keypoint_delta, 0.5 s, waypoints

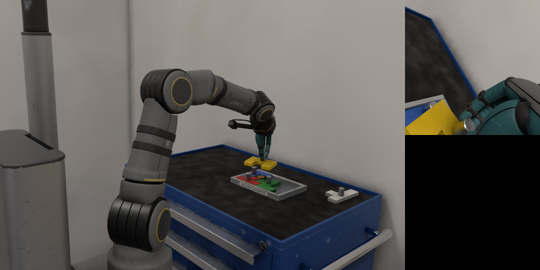R 191 339 1150, 5 99 16, 40 -16 90, 8, tips 12 28 105, 19 50 105, 6 48 105. Base. Camera 437, 1 24 97, 100 -3 0

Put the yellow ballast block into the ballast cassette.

R560538515500499497503504477t502517494i499493498m499493497 B500500500
